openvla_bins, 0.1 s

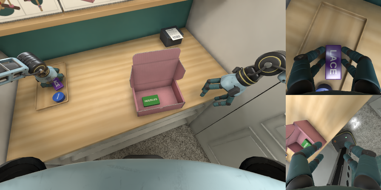R 291 5 538, -37 44 82, 81 59 4, 54, tips 19 -35 131, 19 35 131, -19 35 131, -19 -35 131. L -492 -85 685, -30 16 94, 75 -57 34, 38, tips 19 27 131, 19 -27 131, -19 -29 132, -19 29 132. Base. Head 0 60. Camera 584, 0 -50 -86

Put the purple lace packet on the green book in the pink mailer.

128 128 128 128 128 128 123 128 128 128 128 128 128 128 128 128 128 128 128 133 125 118 128 129 130 89 128 128 128 128 128 128 128 129 127 128 127 127 128 128 128 128 128
